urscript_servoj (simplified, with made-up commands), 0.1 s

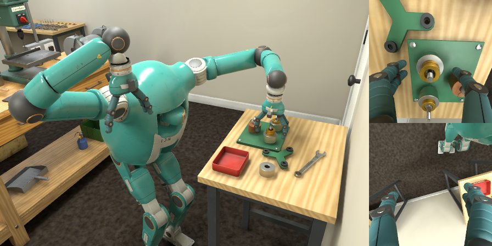R joints 170 103 -95 123 137 -115 -28, 281 -299 1161, 0 0 -100, 0 100 0, 126, tips 0 -75 146, 12 74 147, -12 74 147. L joints 100 81 -66 112 -82 91 -111, 469 261 914, -1 1 -100, -97 -24 1, 93, tips 0 54 148, 12 -56 149, -12 -56 149. Torso joints 401. Base. Camera 957 -749 1591, -61 62 -50, 73 68 -5
right: servoj([2.9739, 1.7992, -1.6613, 2.1422, 2.3892, -2.0083, -0.4832])
right: rq_move(0)
right: set_thumb([0.000, -0.075, 0.146])
right: set_index([0.012, 0.074, 0.147])
right: set_middle([-0.012, 0.074, 0.147])
left: servoj([1.7452, 1.4086, -1.1603, 1.9622, -1.4248, 1.5831, -1.9311])
left: rq_move(68)
left: set_thumb([0.000, 0.054, 0.148])
left: set_index([0.012, -0.056, 0.149])
left: set_middle([-0.012, -0.056, 0.149])
set_torso([0.401])
set_base([0.000, 0.000, 0.0000])

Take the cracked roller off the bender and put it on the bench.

left: servoj([1.7454, 1.4082, -1.1604, 1.9608, -1.4246, 1.5833, -1.9319])
left: rq_move(0)
left: set_thumb([0.000, 0.073, 0.146])
left: set_index([0.012, -0.074, 0.146])
left: set_middle([-0.012, -0.074, 0.147])
set_base([0.000, 0.000, -0.0001])
